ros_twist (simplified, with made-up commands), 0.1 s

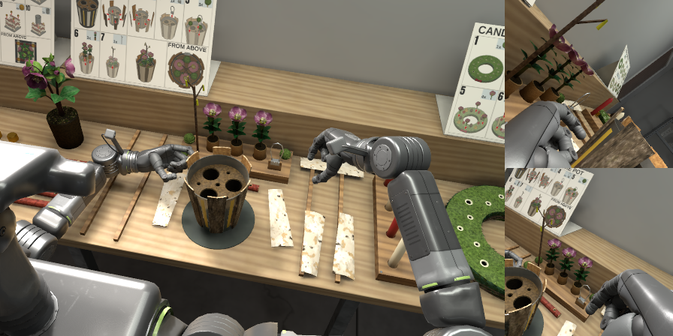R 437 -340 1177, 5 39 -92, 95 28 16, 26, tips 15 18 124, 15 76 125, 6 43 74, -10 40 66, -21 39 60. L 539 -24 986, -48 -88 4, -88 48 -4, 38, tips 15 -11 114, 15 -83 114, 7 -44 74, -10 -41 66, -22 -40 60. Base. Camera -176 -280 1796, 68 8 -73, 17 -98 6

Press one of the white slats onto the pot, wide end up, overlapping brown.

right_twist: {linear: {x: 0.000, y: 0.000, z: 0.000}, angular: {x: 0.00, y: 0.00, z: 0.00}}
right_gripper: {position: 0.026}
right_thumb: {thumb_x: 0.000, thumb_y: 0.000, thumb_z: 0.000}
right_index: {index_x: 0.000, index_y: 0.000, index_z: 0.000}
right_middle: {middle_x: 0.000, middle_y: 0.000, middle_z: 0.000}
right_ring: {ring_x: 0.000, ring_y: 0.000, ring_z: 0.000}
right_little: {little_x: 0.000, little_y: 0.000, little_z: 0.000}
left_twist: {linear: {x: -0.007, y: 0.026, z: 0.015}, angular: {x: 0.46, y: -0.67, z: -0.55}}
left_gripper: {position: 0.039}
left_thumb: {thumb_x: 0.000, thumb_y: 0.000, thumb_z: 0.000}
left_index: {index_x: 0.000, index_y: 0.000, index_z: 0.000}
left_middle: {middle_x: 0.000, middle_y: 0.000, middle_z: 0.000}
left_ring: {ring_x: 0.000, ring_y: 0.000, ring_z: 0.000}
left_little: {little_x: 0.000, little_y: 0.000, little_z: 0.000}
cmd_vel: {linear: {x: 0.000, y: 0.000}, angular: {z: 0.00}}
